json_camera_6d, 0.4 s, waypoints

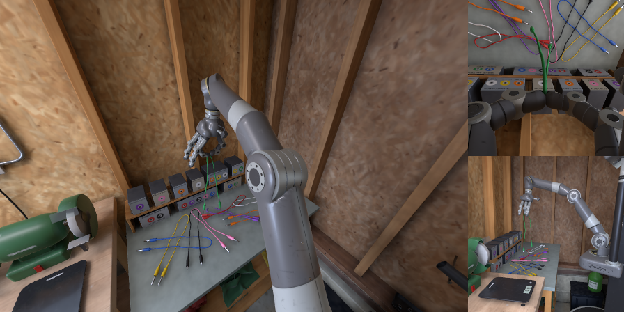R -110 -3 696, -15 86 48, -81 17 -55, 0, tips 0 -12 158, 30 95 176, 0 8 161, -30 95 176. Base. Camera 737, 0 -87 -50
{"arm": {"position": [-0.110, -0.003, 0.696], "rotation": [0.561, 0.476, -0.677, -0.814, 0.171, -0.555], "gripper": 0.000, "thumb": [0.000, -0.012, 0.158], "index": [0.030, 0.095, 0.176], "middle": [0.000, 0.008, 0.161], "ring": [-0.030, 0.095, 0.176]}, "base": [0.000, 0.000, 0.000]}

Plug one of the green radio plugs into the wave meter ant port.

{"arm": {"position": [-0.051, -0.023, 0.702], "rotation": [0.543, 0.476, -0.692, -0.831, 0.186, -0.524], "gripper": 0.000, "thumb": [0.000, 0.000, 0.151], "index": [0.030, 0.095, 0.176], "middle": [0.000, -0.013, 0.147], "ring": [-0.030, 0.095, 0.176]}, "base": [0.000, 0.000, 0.000]}
